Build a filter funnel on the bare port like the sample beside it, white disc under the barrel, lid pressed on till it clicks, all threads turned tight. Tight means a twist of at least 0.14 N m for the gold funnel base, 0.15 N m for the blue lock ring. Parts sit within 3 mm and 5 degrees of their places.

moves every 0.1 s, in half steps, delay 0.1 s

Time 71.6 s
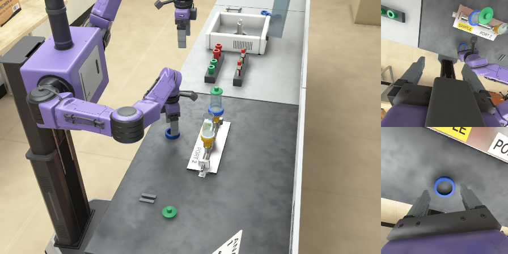C538 R478745562500600500527500404074e452679483 L491669596500600500487500401094e432619655

R500530500
R500520500e499516498
Re499512498
hold
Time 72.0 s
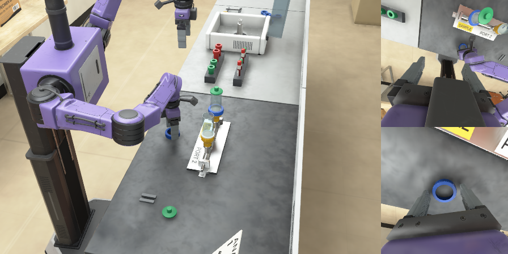C538 R478750562500600500527500404074e452682483 L491669596500600500487500401094e432619655

R500502500
hold
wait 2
R500500500500500500480
hold
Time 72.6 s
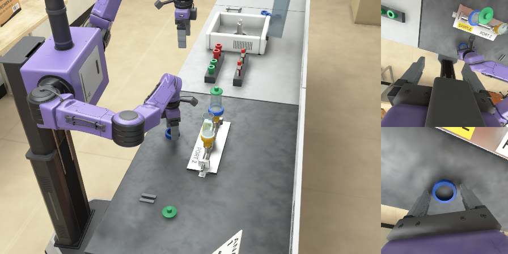C538 R478750562500600500527500404074e452683483 L491669596500600500487500401094e432619655

hold
hold
R500494500
R500482500500500500495
R502460496500498500500
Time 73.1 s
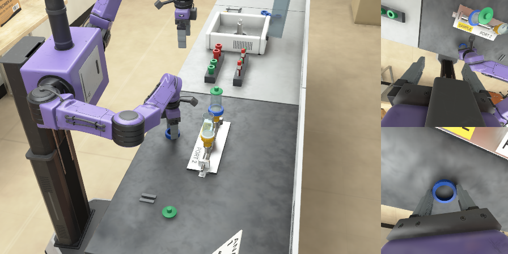C538 R478750562500600500527500404057e452683483 L491669596500600500487500401094e432619655

R508434491500492500500e496468489
R519408480500482500500e493460483
R529390470500472500500e489454476
R540378457500460500500e486450476
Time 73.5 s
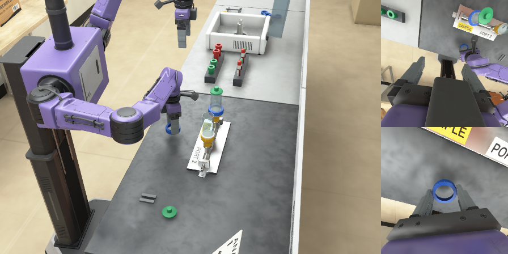C538 R479742561500600500530500405057e451678482 L491668596500600500487500401094e432618655

R548376450500450500500e485450478
R551376444498442501500e485458478
R556378441500440500500
R559380437500438500500
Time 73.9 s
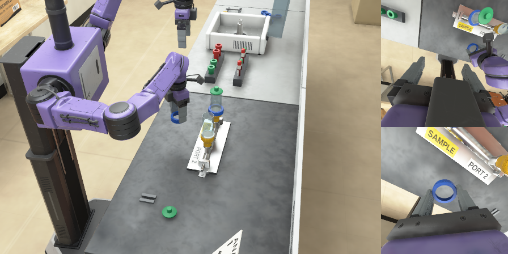C538 R486723554500600500552500415057e449671478 L491669596500600500487500401094e432619655

R563386432500438500500
R565390429500436500500
R570400424500436500500e498478504
R570418424500438500500e498488505
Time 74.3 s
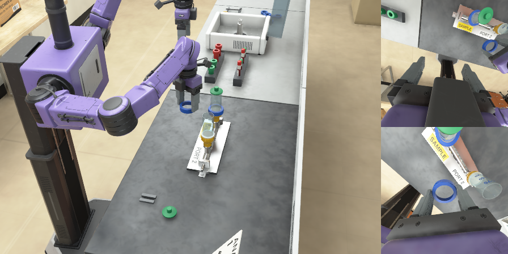C538 R495705543500600500578500437057e447665476 L491669596500600500487500401094e432618656

R568442425500438500500e506504510
R561472433499442498500
R550506446499448498500
R536526461497458499500
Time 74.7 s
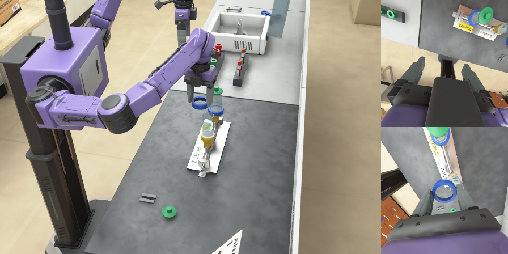C538 R506694532500600501594500466057e447665477 L491669596500600500487500401094e432619655

R523532476498470501500
R511526487500480500500
hold
hold
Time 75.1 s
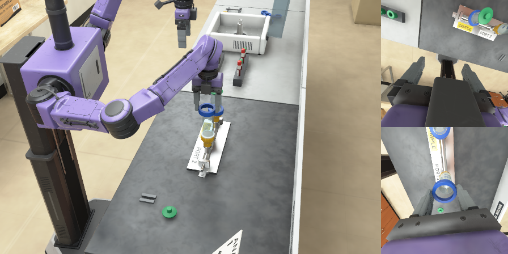C538 R511698527500600500599500486057e448670477 L491669595500600500487500401094e432619655

R500502500
hold
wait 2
R502504499
R502508499
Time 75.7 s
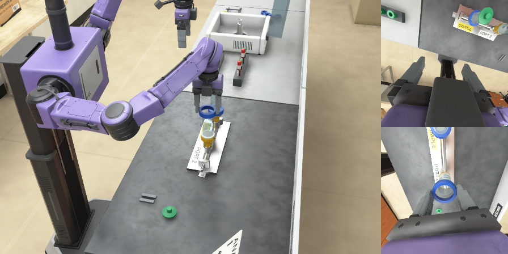C538 R511699526500600500599500488057e448671477 L491669596500600500487500401094e432619655

R502514499
R502520499
R502524499
R500526500
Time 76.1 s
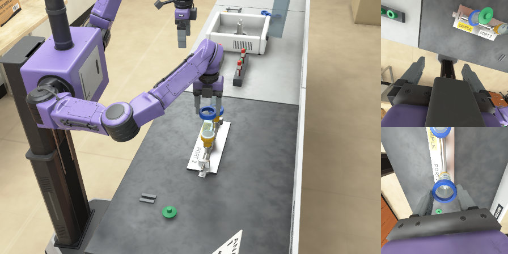C538 R511700526500600500599500488057e448672477 L491669596500600500487500401094e432619655

R498528501
R500530500
R500538500
R500546500e500536496
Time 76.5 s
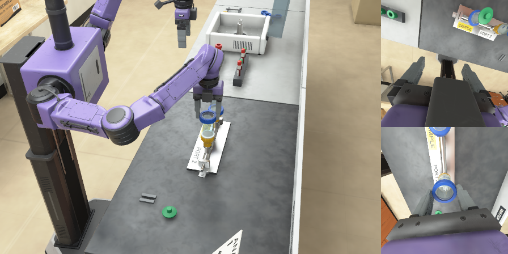C538 R511705526500600500599500488057e448675476 L491669596500600500487500401094e432619655

R500554500e498542497
R500554500
R500550500
R500544500
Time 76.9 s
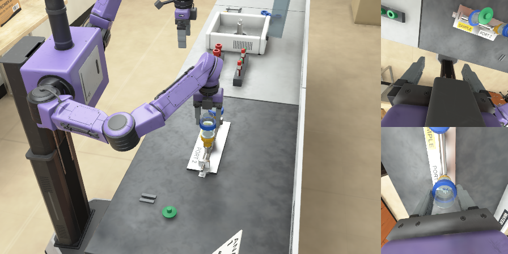C538 R511712526500600500599500488057e448680476 L491668596500600500487500401094e432619655

R498536501
R498530501
R500524500
R500520500
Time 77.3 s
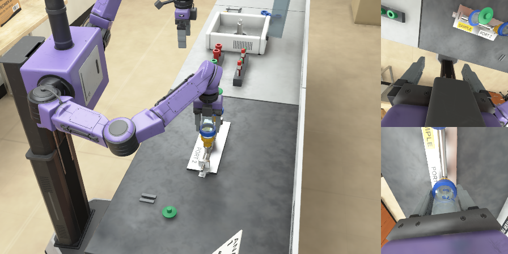C538 R511719526500600500599500487057e448684475 L491669596500600500487500401094e432618655

R500514500
R500512500
hold
hold
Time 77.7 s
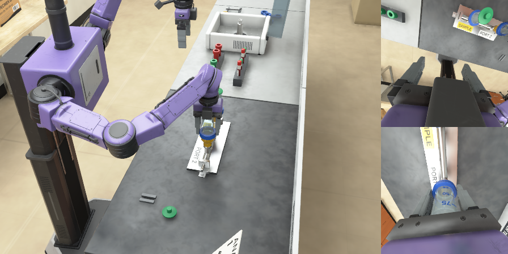C538 R511722526500600500599500488057e447686475 L491669596500600500487500401094e432618655

hold
hold
R500502500500522500500
R500502500500550500500e498494497
R500502500498588501500
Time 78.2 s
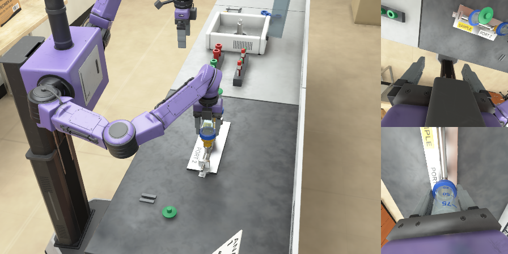C538 R511722526500600500599500486057e447686475 L491668596500600500487500401094e432618655

R500502500498618501500
R500502500498638501500e499462494
R500502500500648500500
R500502500500652500500e497466495
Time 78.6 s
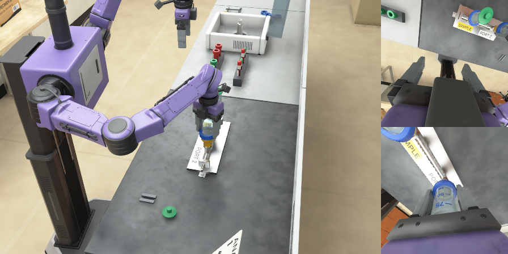C538 R511722526500600500577500436057e447681474 L491669595500600500487500401094e432618656

R500502500500652500500
R500502500500654500500e495464496
R500502500500654500500
R498502501498654501500e496462500
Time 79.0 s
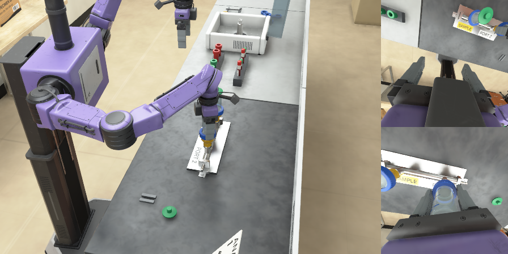C538 R511722526500600500506500400057e447675473 L491669595500600500487500401094e432619655

R498502501498654501500
R498502501498652501500e498464505
R498502501498652501500
R498502501500654500500e497462506
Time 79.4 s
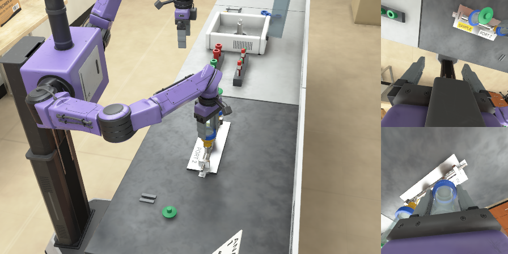C538 R511722526500600500430500429057e446669473 L491669595500600500487500401094e432619655

R499502503500654500500
R499502503500654500500e496462509
R501502502500654500500
R501502502500654500500
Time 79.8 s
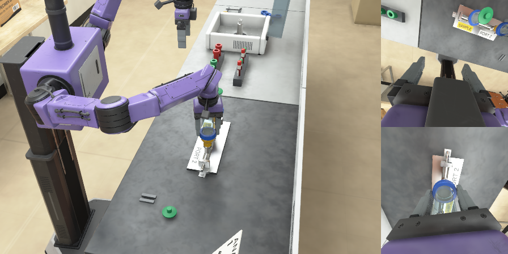C538 R511722526500600500400500504057e445662474 L491668595500600500487500401094e432619655

R501502502500654500500e495460516
R501502502500652500500
R501502502500652500500e495462519
R501502502500652500500
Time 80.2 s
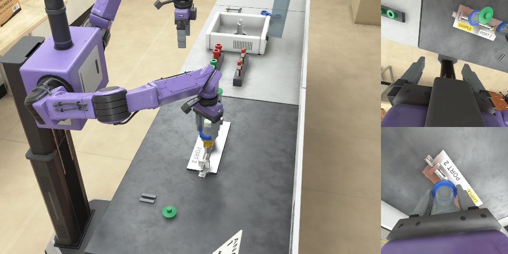C538 R511722526500600500435500576057e444656477 L491668595500600500487500401094e432619655

R503502501500654500500e493460525
R503502501500654500500
R503500501500654500500e493460529
R503500501500654500500
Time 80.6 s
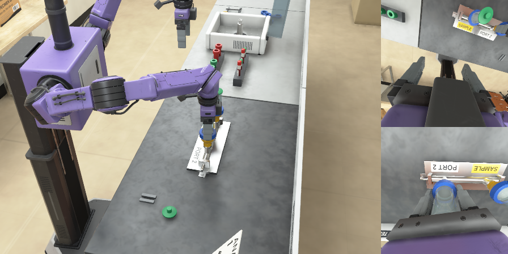C538 R511722526500600500512500599057e443649480 L491668595500600500487500401094e432619655

R502500499500654500500e492460534
R502500499499654498500
R502500499499654498500e491460542
R502500499497654499500
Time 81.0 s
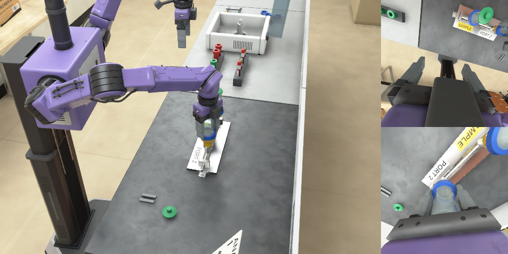C538 R511722526500600501582500558057e442643486 L491669596500600500487500401094e432619655

R502500499500648500500
R502500499500626500500
R502500499499598498500e490468556
R502500499497562499500
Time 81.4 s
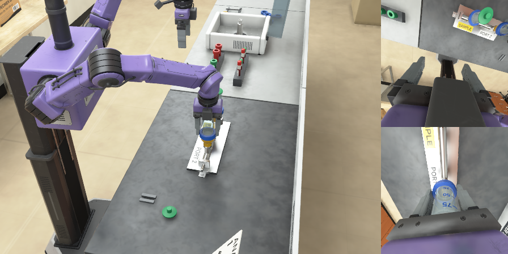C538 R511722526500600500598500482057e440637493 L491668596500600500487500401094e432619655

hold
hold
hold
hold
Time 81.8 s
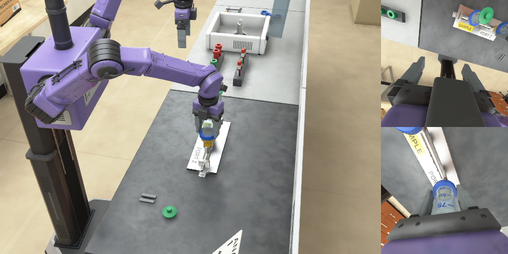C538 R511722526500600500590500456057e440634499 L491669596500600500487500401094e432619655

hold
R500500500500500500515
hold
hold
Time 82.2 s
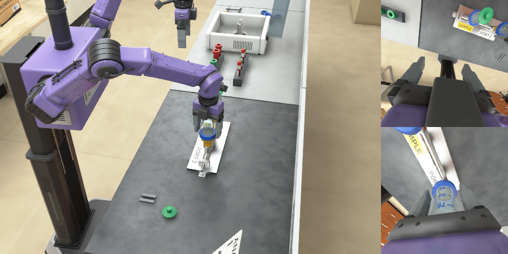C538 R511722526500600500590500456072e440634499 L491668596500600500487500401094e432619655

hold
R500500500500486500500
R500500500500462500500
R500500500500426500500
R499500498500392500500
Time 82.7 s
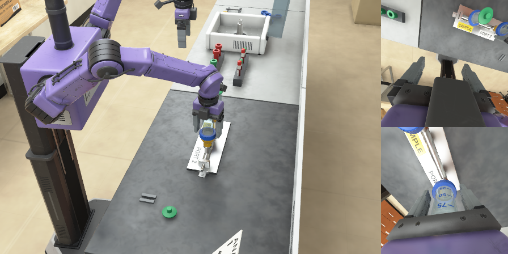C538 R511722526500600500592500462072e440634498 L491668596500600500487500401094e432619655

R499500498500368500500e507526452
R500500500502356499500
R500500500501350502500
R500500500501348502500e509540451
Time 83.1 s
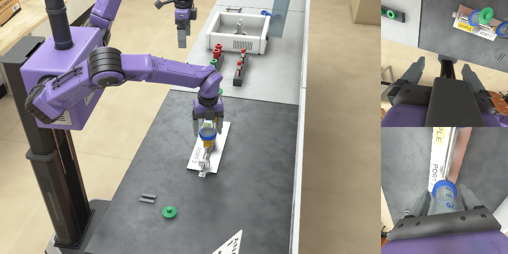C538 R511722526500600500597500524072e441637492 L491668596500600500487500401094e432618655

R500500500500348500500
R500500500500348500500e509546456
R500500500500346500500
R502500499500346500500
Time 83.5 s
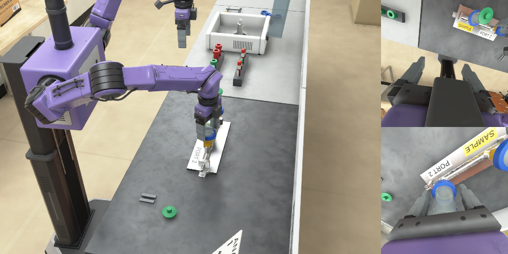C538 R511722527500600500548500588072e442644485 L491669596500600500487500401094e432618655

R502498499500346500500e509546467
R500500500500348500500
R499500498500348500500
R499500498501348502500e508544477
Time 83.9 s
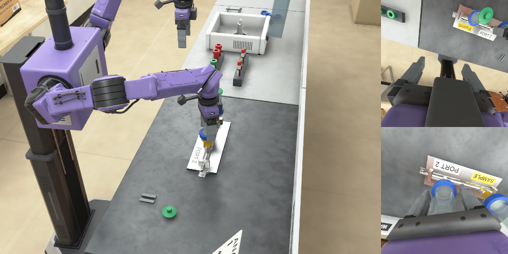C538 R511722526500600500467500595072e444651480 L491668596500600500487500401094e432619655

R500500500501346502500
R500500500500346500500e508548482
R500500500500346500500
R500500500500348500500
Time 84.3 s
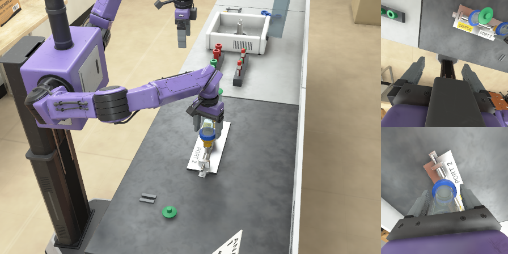C538 R511722526500600500408500540072e445657476 L491669596500600500487500401094e432618655

R500500500500348500500e504544486
R500500500500348500500
R500500500500346500500
R500500500500346500500e505544493
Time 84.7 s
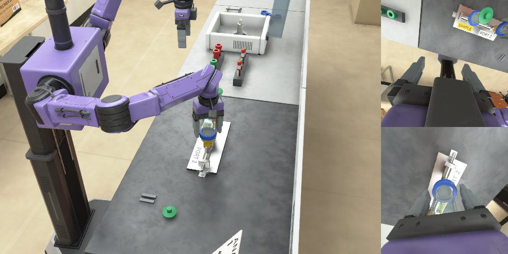C538 R511722526500600500409500459072e446664474 L491669596500600500487500401094e432619655

R500500500500346500500
R500500500501346502500
R502500499500348500500e502540496
R500500500500348500500
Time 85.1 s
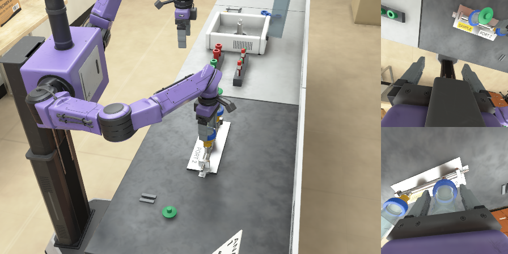C538 R511722526500600500469500405072e446670474 L491669596500600500487500401094e432619655

R500500500500346500500e501546497
R499500498500346500500
R500500500501358502500
R500500500501378502500e502536503 Le500498500
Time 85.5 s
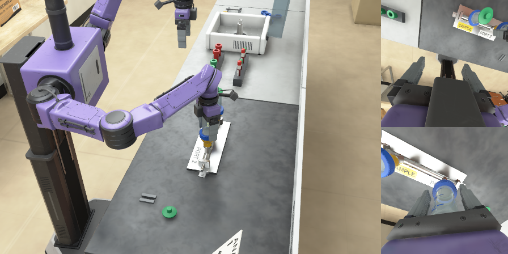C538 R511722526500600500549499413072e447677473 L491669596500600500487500401094e432619655

R500500500500410500500
R500500500500446500500
R500500500500474500500
hold
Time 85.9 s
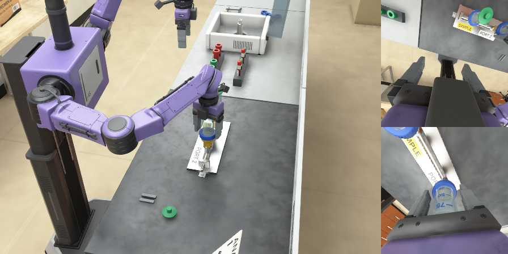C538 R511722526500600500588500452072e447681474 L491668596500600500487500401094e432619655

hold
hold
hold
R500500500500500500482
hold
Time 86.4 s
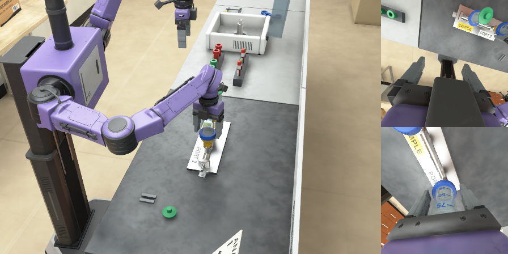C538 R511722526500600500590500456072e447681474 L491669596500600500487500401094e432619655

hold
hold
R500500500500514500500
R500500500500538500496
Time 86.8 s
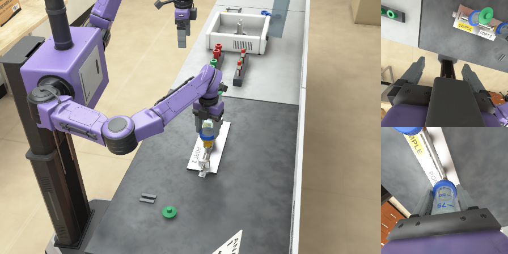C538 R511722526500600500590500456057e447681474 L491669596500600500487500401094e432619655

R500500500500574500500
R500500500500608500500e498474497
R500500500500632500500
R500500500500644500500e495466496
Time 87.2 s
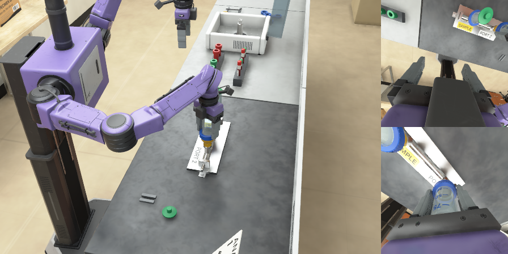C538 R511722526500600500565500424057e447678474 L491669595500600500487500401094e432619655

R500500500500650500500
R498500501500652500500e498462501
R498500501500654500500
R498500501498654501500e494462501
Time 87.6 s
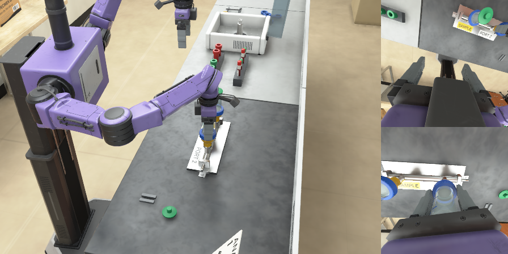C538 R511722526500600500490500400057e447673473 L491669595500600500487500401094e432619655

R498500501498654501500
R498500501498652501500e498462508
R499500503500652500500
R499500503500654500500e496462509
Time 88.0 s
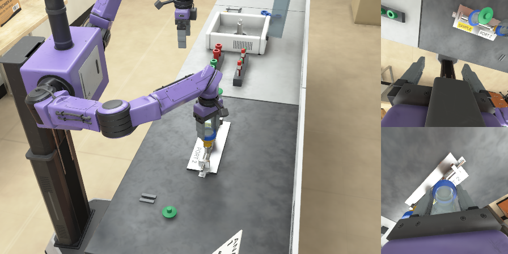C538 R511722526500600500420500440057e446666474 L491669595500600500487500401094e432618655

R499500503500654500500
R499500503500654500500e496460514
R501500502500654500500
R501500502500654500500e496460518
